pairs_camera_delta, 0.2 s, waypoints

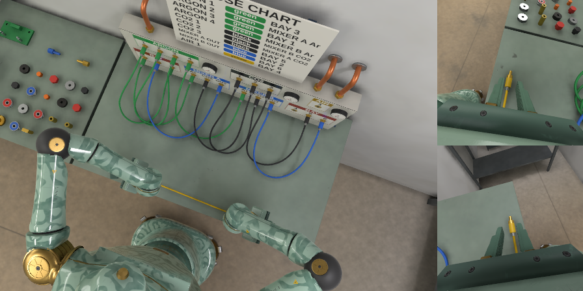R 182 298 1163, 60 35 72, -36 92 -15, 28. L -345 92 1195, -61 -11 79, 36 -92 15, 26. Base. Camera 2072, 0 -16 -99

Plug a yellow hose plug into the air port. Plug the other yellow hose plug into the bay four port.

R: position x=+3 y=+2 z=+6 rotation rx=+0.1 ry=-0.1 rz=-0.1 | L: position x=-3 y=-1 z=+6 rotation rx=+0.0 ry=+0.2 rz=+0.1 | base forward=+0 left=+0 turn_left=+0.0
